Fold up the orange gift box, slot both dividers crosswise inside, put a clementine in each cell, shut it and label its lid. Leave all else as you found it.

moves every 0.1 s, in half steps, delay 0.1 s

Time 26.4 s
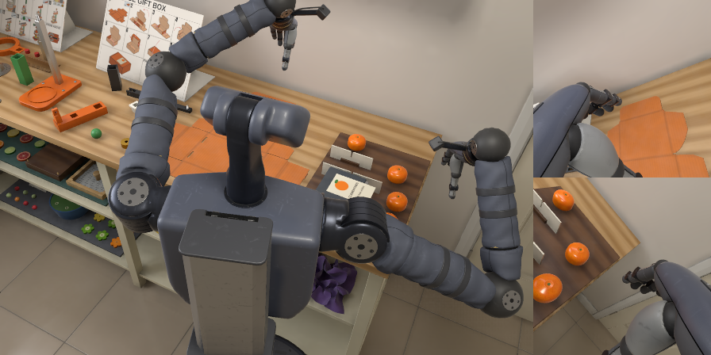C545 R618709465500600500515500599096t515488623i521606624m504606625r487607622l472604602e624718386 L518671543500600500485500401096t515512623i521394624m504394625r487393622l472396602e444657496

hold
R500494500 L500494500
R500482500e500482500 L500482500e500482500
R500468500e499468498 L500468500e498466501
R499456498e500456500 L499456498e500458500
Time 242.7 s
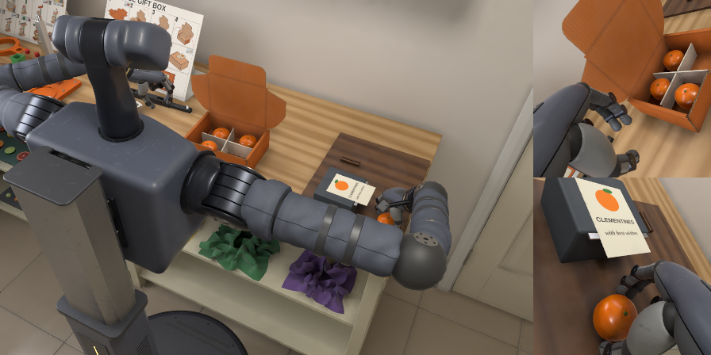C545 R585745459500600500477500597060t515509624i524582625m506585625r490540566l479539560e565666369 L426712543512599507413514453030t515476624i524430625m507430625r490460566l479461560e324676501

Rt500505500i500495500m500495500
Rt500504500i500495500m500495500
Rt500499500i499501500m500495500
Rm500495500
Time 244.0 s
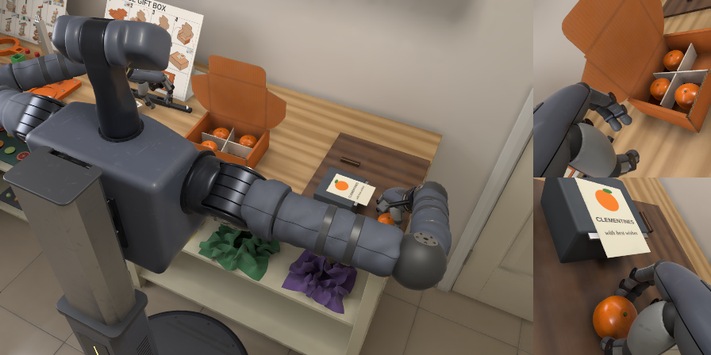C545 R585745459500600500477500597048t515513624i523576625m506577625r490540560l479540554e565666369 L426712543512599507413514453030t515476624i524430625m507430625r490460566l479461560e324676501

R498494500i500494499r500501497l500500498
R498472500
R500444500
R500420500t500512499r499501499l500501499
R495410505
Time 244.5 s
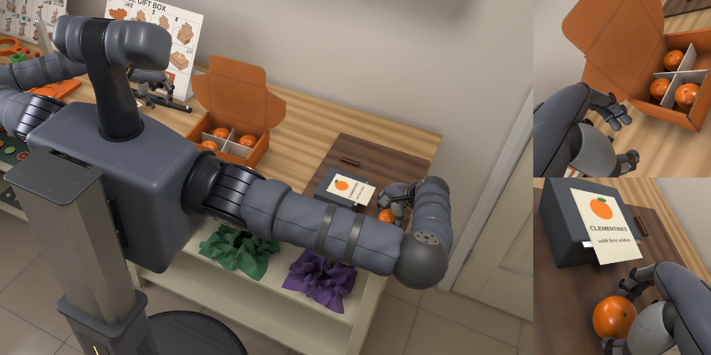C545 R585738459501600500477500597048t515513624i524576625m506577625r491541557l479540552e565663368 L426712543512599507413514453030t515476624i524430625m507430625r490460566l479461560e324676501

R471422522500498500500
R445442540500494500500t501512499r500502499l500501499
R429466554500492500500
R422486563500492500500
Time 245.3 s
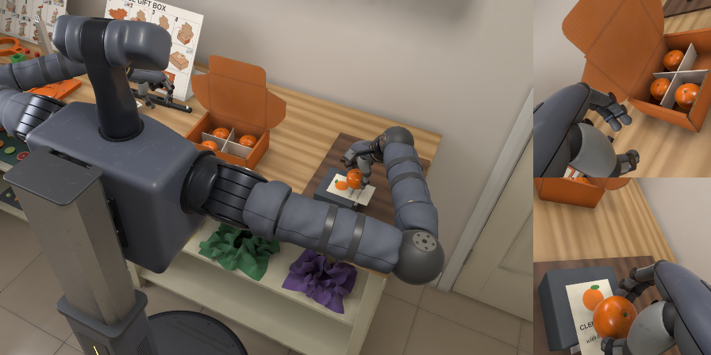C545 R561720478501600501469500595048t515513624i524576625m506577625r490543556l478542551e567672376 L426712543512599507413514453030t515476624i524430625m507430625r490460566l479461560e324676501

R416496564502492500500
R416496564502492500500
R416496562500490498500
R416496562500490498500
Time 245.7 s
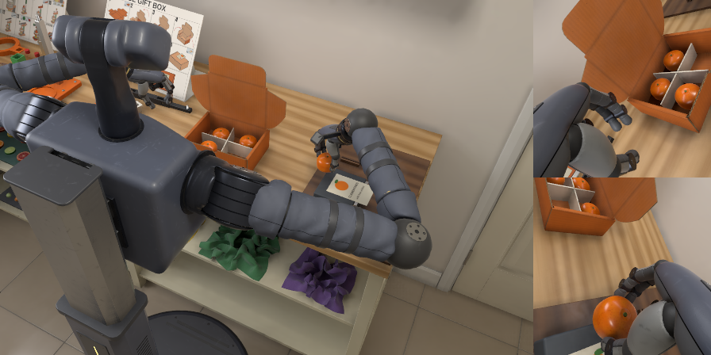C545 R542719492502600502462499593048t515513624i524576625m506577625r490543556l478542551e569683393 L426712543512599507413514453030t515476624i524430625m507430625r490460566l479461560e324676501

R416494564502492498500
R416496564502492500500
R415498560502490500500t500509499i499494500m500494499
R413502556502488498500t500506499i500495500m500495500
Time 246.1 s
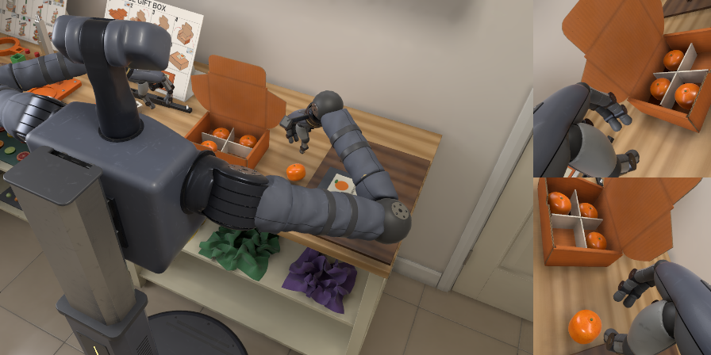C545 R524718506503600502456500590033t516524623i523571624m506572624r490543556l478542551e565692415 L425712543512599507413514453030t515476624i524430625m507430625r490460566l479461560e324676501

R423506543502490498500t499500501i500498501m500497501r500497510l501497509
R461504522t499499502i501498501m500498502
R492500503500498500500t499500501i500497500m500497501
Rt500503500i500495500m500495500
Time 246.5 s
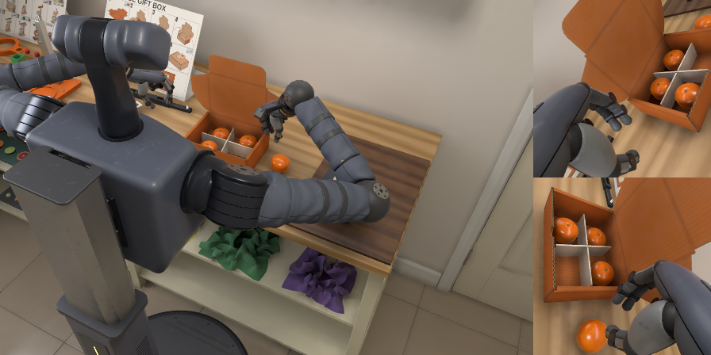C545 R509718516505600503450500587026t515526624i524567625m506567625r490540564l479539558e560695430 L425712543512599507413514453030t515476624i524430625m507430625r490460566l479461560e324676501

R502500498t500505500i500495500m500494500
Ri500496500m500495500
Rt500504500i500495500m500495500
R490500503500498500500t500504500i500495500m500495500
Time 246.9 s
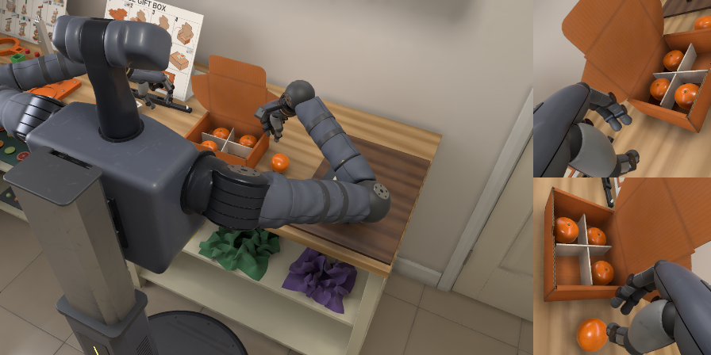C545 R509718515504600503450500586016t515531624i524561625m506561625r490540566l479539560e560695430 L426712543512599507413514453030t515476624i524430625m507430625r490460566l479461560e324676501

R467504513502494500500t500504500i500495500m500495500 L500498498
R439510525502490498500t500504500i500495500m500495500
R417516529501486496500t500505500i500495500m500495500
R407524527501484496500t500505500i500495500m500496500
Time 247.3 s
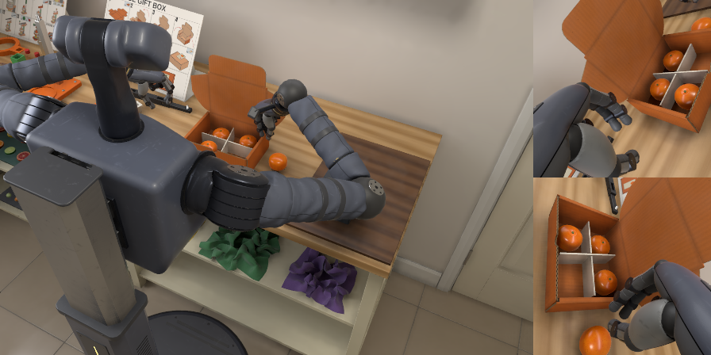C545 R502720518505600504446500584005t515535624i524555626m506555626r490540566l479539560e556696435 L426712543512599507413514453030t515476624i524430625m507430625r490460566l479461560e324676501

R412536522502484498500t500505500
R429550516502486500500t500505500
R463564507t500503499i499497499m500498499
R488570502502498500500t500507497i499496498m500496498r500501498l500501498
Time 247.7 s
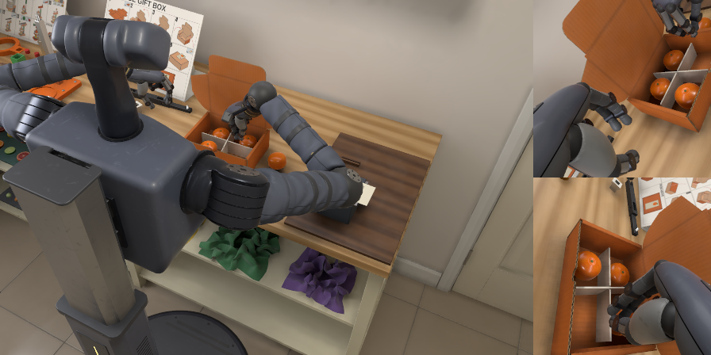C545 R483728524507600505436500577000t515540625i524551626m506551626r490540566l479539560e547701446 L425712543512599507413514453030t515476624i524430625m507430625r490460566l479461560e324676501

R498562500t501509497i499495498m500495498r500500497l501500497
R500550500t500504499i500498499m500498499r500500497l501500497
R500544500r500500497l500500497
R500538500
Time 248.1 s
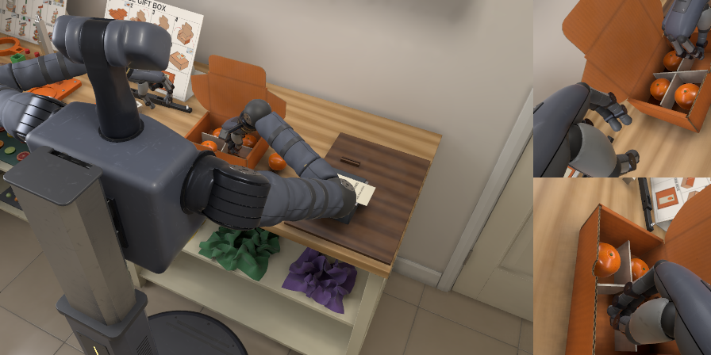C545 R482741524507600506436500577000t515542624i524550625m507550625r490540563l479539557e544707443 L425712543512599507413514453030t515476624i524430625m507430625r490460566l479461560e324676501

R500520498r500501498l500501499
R502506498l500501499
hold
hold
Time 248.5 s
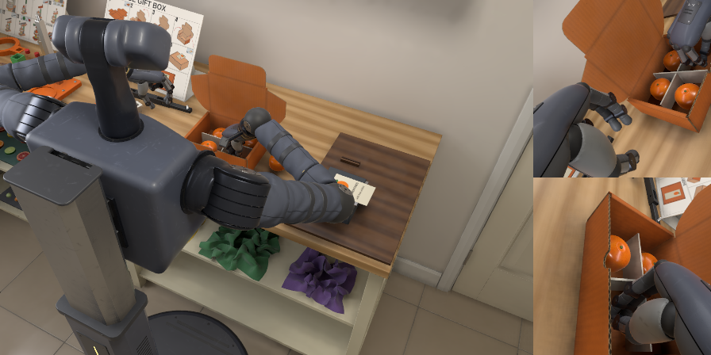C545 R482746524507600506436500577000t515541624i524550625m506550625r490541561l479540555e544710442 L425712543512599507413514453030t515476624i524430625m507430625r490460566l479461560e324676501

hold
hold
R500486500
R500472500t500499500i500503501m500503500r500500501l501500501
R500466500t500490500i501511501m500512500r500499503l501499503
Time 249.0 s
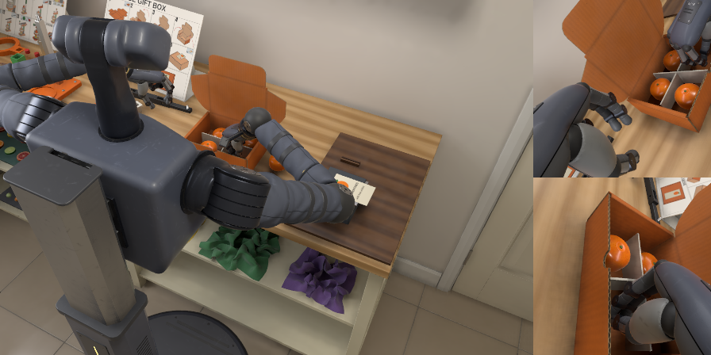C545 R482745524507600506436500577000t515541624i524550625m506550625r490541560l478540555e544709442 L425712543512599507413514453030t515476624i524430625m507430625r490460566l479461560e324676501

R500466500t500497500i500504500m500505500r500499505
R500464500t500490500i499511500m500510500l500499503
R500464500t500485500i499516499m500515500
R500456500t500477500i499519500m500522500r500500501l500500502
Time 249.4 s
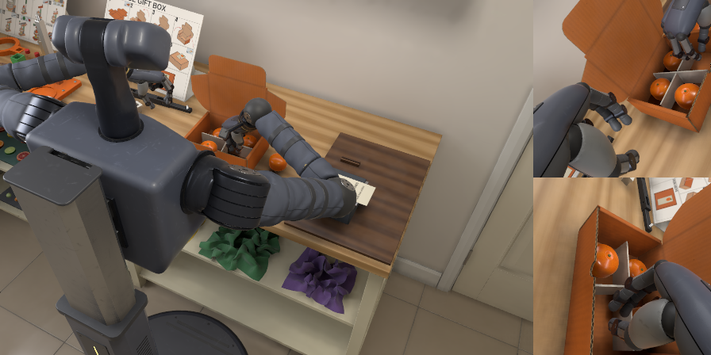C545 R482738524507600506436500577008t515535624i524558626m507559625r490540565l479539558e545706444 L425712543512599507413514453030t515476624i524430625m507430625r490460566l479461560e324676501

R500450500t500499500i500501500m500502500l500500501
R508450499t500498500i500502500m500501500
R518454498500502502500t500493500i500509500m500507500
R534466495505504503500t500481500i500520500m500519500
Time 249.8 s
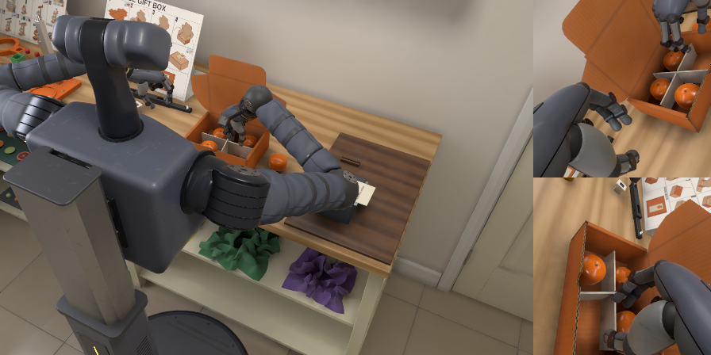C545 R482728524507600506436500577033t515523625i524570626m507571625r490540566l479539560e546702446 L425712543512599507413514453030t515476624i524430625m507430625r490460566l479461560e324676501

R545482492505504503500t500482500i500518500m500517500e530488470
R551492491505504505500
R554496493507504505500
R552500493507506505500
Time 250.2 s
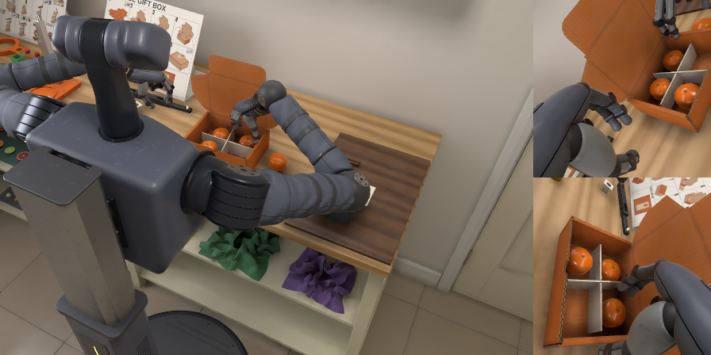C545 R491722523504599509438495578073t515503625i524591626m507591626r490540566l479539560e552699440 L425712543512599507413514453030t515476624i524430625m507430625r490460566l479461560e324676501

R552500493506506503500
R554500493505504503500
R554500493505504505500
R554500493507506505500
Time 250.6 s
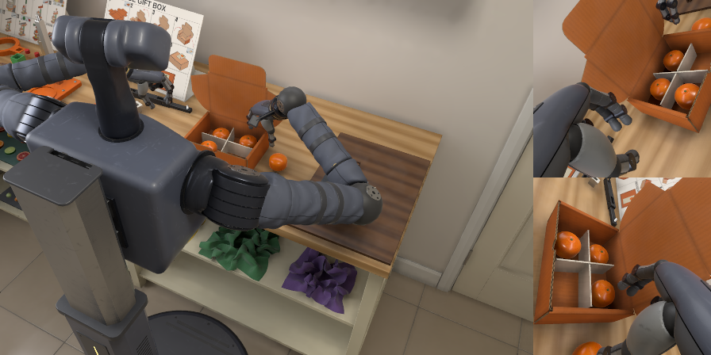C545 R503722521501599514441489580075t515502625i524592626m507592626r490540566l479539560e557699431 L425712543512599507413514453030t515476624i524430625m507430625r490460566l479461560e324676501

R552504493506506503500
R544514494505504503500
R534530497503504504500
R518542502502502502500
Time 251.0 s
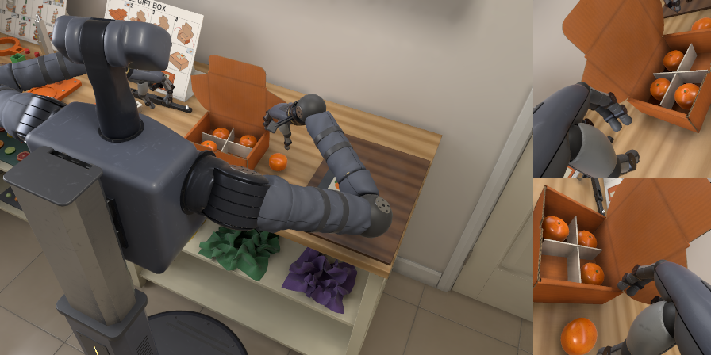C545 R514724520498598518445484582075t515502625i524592626m507592626r490540566l479539560e560699422 L425712543512599507413514453030t515476624i524430625m507430625r490460566l479461560e324676501

R505546503
R498530502
hold
R500502500
